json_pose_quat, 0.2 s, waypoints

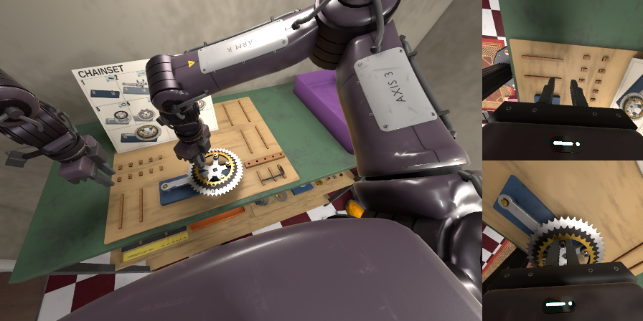R 448 5 950, 0 0 -100, 77 -64 0, 12. L 464 269 970, 0 0 -100, 100 0 0, 30. Base. Camera 124 -21 1388, 53 -19 -83, -33 -94 0
{"right": {"position": [0.448, 0.005, 0.950], "rotation": [0.000, 0.906, 0.424, -0.001], "gripper": 0.012}, "left": {"position": [0.464, 0.269, 0.970], "rotation": [0.001, -0.707, -0.708, 0.002], "gripper": 0.030}, "base": [0.000, 0.000, 0.000]}

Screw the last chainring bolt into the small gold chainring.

{"right": {"position": [0.446, 0.005, 0.949], "rotation": [0.000, 0.978, 0.209, -0.001], "gripper": 0.027}}
